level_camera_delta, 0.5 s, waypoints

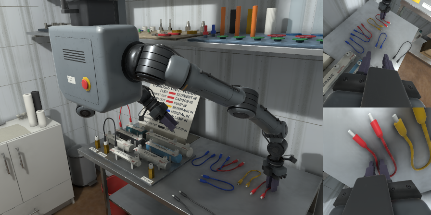R 475 760 955, 0 100 0, -37 0 93, 18. L 39 508 1107, 69 69 -20, -28 0 -96, 36. Base. Camera 1615, -1 35 94, 100 3 0

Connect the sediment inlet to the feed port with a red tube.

R499492499500498500510 B500500500
